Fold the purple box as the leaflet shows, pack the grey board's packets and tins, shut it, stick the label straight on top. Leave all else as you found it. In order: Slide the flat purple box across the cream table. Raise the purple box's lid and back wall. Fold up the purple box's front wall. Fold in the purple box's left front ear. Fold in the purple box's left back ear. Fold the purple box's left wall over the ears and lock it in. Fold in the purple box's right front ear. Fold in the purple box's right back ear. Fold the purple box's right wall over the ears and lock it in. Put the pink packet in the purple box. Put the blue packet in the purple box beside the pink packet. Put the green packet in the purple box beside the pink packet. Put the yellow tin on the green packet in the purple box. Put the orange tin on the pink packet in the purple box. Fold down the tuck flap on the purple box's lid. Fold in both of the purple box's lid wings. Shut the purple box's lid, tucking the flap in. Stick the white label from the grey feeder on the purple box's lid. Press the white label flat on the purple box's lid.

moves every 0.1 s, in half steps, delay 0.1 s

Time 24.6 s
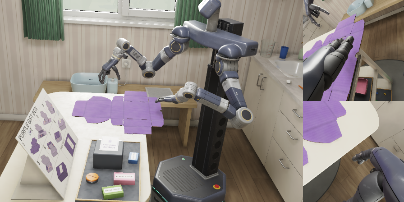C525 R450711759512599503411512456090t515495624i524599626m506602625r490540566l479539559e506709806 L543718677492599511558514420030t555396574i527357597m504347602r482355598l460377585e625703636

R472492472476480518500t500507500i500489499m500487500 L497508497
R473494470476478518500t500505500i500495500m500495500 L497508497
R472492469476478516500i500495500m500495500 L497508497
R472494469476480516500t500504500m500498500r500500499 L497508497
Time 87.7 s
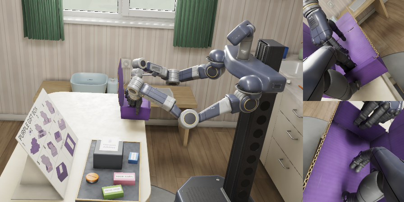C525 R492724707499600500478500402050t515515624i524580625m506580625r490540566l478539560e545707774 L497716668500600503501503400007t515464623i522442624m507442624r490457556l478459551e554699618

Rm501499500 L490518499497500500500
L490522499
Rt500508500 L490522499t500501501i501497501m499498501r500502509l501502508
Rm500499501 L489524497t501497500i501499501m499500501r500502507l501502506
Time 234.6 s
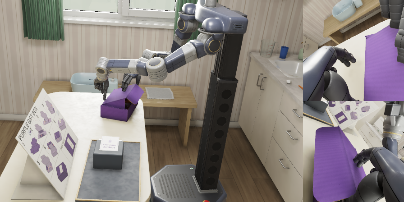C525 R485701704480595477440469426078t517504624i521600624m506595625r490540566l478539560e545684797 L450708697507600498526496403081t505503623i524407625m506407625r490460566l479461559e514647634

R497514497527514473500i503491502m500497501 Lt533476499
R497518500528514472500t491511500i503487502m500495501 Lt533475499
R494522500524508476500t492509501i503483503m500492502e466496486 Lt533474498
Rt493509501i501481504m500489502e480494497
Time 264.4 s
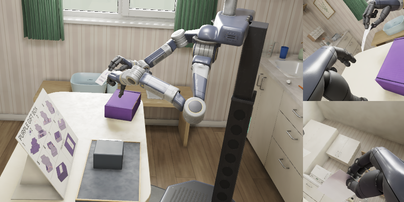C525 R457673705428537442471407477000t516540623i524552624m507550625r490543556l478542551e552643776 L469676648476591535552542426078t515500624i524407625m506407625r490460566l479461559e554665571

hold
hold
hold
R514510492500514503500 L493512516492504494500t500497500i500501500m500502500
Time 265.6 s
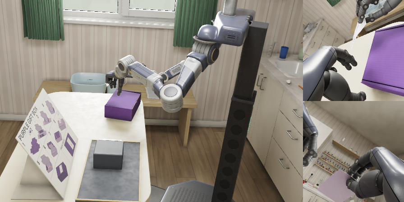C525 R473676700407530480471405493000t516540623i524552624m507550625r490543556l478542551e577674769 L468684664492599510547512412055t515488624i524418625m506418625r490460566l479461559e529654574

R534514480499534504500e551542449 L490524541480508489500t500496500i500505500m500505500
R533518479497534506500e540536449 L490524541480510489500t500496500i500505500m500505500
R530526479500532506500e535530448 L490526541480510489500t500496500i500505500m500505500
R524548479501528504500e530524451 L490526541482508490500t500496500i500505500m500505500
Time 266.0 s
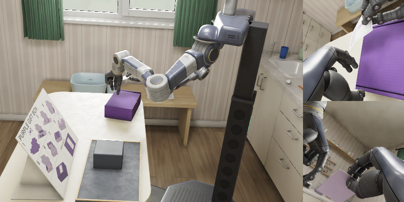C525 R481678698404527502473404500000t516540623i524552624m507550625r490543556l478542551e586685755 L467688671500600496541497409045t515484624i524424625m506424625r490460566l479461559e514647583

R518564482500522503500e518516459 L492522537483508492500t500496500i500505500m500505500
R507548487499512501500 L494514523489504494500t500496500i500505500m500505500
R497520492 Lt500496500i500505500m500505500
L496504499t500496500i500506500m500505500
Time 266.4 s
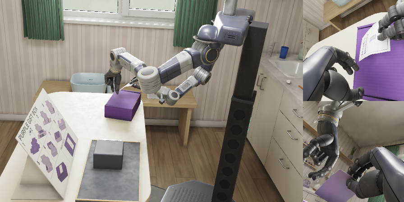C525 R487688696405524518476403505000t516540623i524552624m507550625r490543556l478542551e588689745 L466692679506598484536482408033t515478624i524431626m506431625r490460566l479461559e505643593

Lt500496500i500506500m500505500
Rt499513495 Lt500496500i500506500m500505500
Lt500496500i500506500m500505500
R489506494 Lt500496500i500506500m500505500
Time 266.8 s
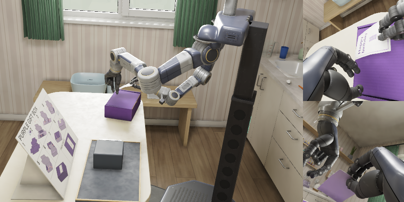C525 R487688696405524518476403505000t516540623i524552624m507550625r490543556l478542551e588689744 L466692678506598484536483408021t515474624i524438626m506437625r490460566l479461559e505643593

R486508494 Lt500496500i500506500m500505500
Lt500496500i500506500m500505500
Lt500496500i500506500m500505500
Lt500495500i499505499m500505500
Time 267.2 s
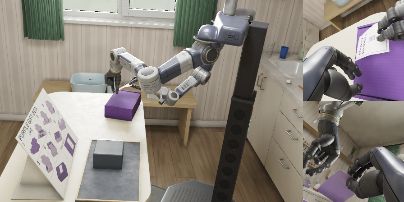C525 R486688696405525517476403505000t516540623i524552624m507550625r490543556l478542551e587689744 L466692678506599484536483408009t515469624i524446626m506444625r490460566l479461559e505643593

Lt500495500i499503499m500505500
R492508494501500501500 Lt500495500
R492520494506498500500 Lt500495500
R490534493508496500500 Lt500495500
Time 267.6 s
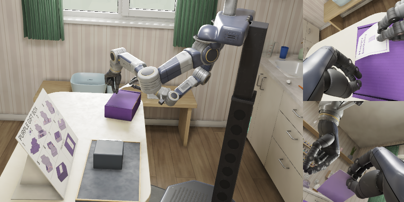C525 R486689696404524518477403504000t516540623i524552624m507550625r490543556l478542551e587689744 L466692678506599484536483408000t515463624i523450625m506449625r490460566l479461559e505643593

R490540493511496500500 Lt500495500
R492538494511496500500 Lt500498499m500501499
R494534494507498501500 Lt500493497i499504499m500504498r500499499l500500499
R494528494 L494504503t501487495i498507498m500507497r500500497l500500497
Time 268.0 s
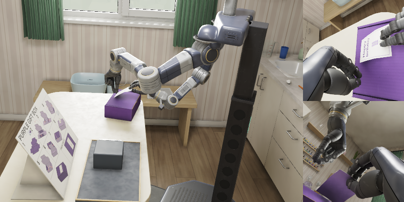C525 R486696696404522517477403496000t516540623i524552624m507550625r490543556l478542551e586688745 L466692678506599484536483408000t515460624i524449625m506450625r490460566l479461559e505643593

R494524494 L497512520r500500497l501500497
R494522494500500500500 L499518541t500497499i500502499m500501499r500500497
R496524493 L500522551r500500497l501499498
R497524494500500497500 L499522552m499501499l500500498
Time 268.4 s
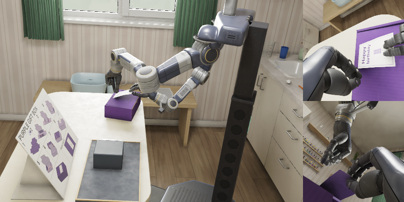C525 R487699696404521516478403496000t516540623i524552624m507550625r490543556l478542551e585688744 L467694684506598484536483408000t515459624i524450625m507451625r490460562l479460556e503644597

R497522494500500494500 L501524549t500497499r500499498l500499498
R499520493e517502508 L501528547m500501500l500500499e483494540
R496516493500500497500 L501536538500502500500
L500542528r500499500l500500501
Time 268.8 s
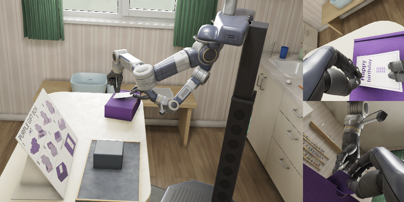C525 R488703696404523516476403496000t516540623i524552624m507550625r490543556l478542551e586689744 L468699695506598484536482408000t515459624i524450625m506450625r490459560l479460554e500645606

L499538516
L496526504
L493522499
L496518499
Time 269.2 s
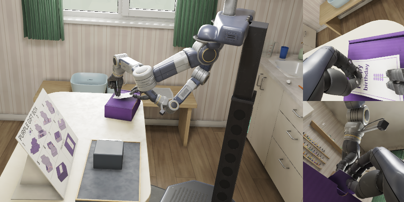C525 R488703696404524516475403496000t516540623i524552624m507550625r490543556l478542551e586689744 L468706698506598483535482408000t515459624i524450625m507450625r490459560l478460555e500648610

L497502497
L497486497
L496472499
L499472499
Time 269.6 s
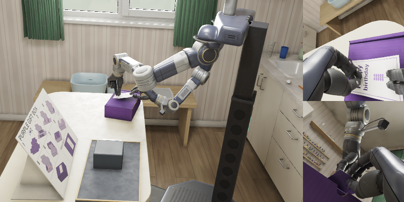C525 R488703696404524516475403496000t516540623i524552624m507550625r490543556l478542551e586689744 L468704698506598484535483408000t515459624i524450625m506451625r490459560l478460555e500648610

L518488496e496484490
L537506492e503494483
L525520492e504502490
L506528497e501504501
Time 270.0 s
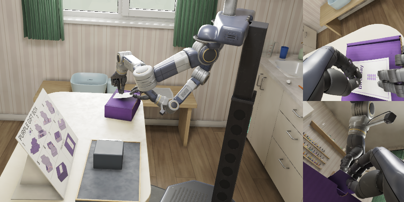C525 R488703695404524516475403496000t516540623i524552624m507550625r490543556l478542551e586689744 L473701698506598484536483408000t515459624i524450625m506451625r490459560l478460555e500647607

L497532500e500504508
L496530501e500504508
L496530499e499504507
L496532496
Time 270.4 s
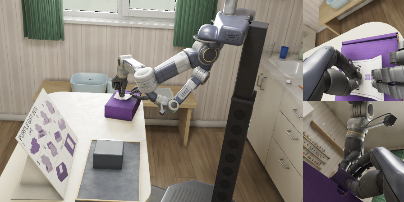C525 R488703696404524516475403496000t516540623i524552625m507550625r490543556l478542551e586688744 L474706698506599484536483408000t515460624i523452624m506451625r490459560l478460555e502649607

L494530494t501493498i500500501m500502499r500500501
L496530493t502486495i499502499m499505497r499500500
L496530493t502482493i499504498m499506496r500499498l500500498
hold
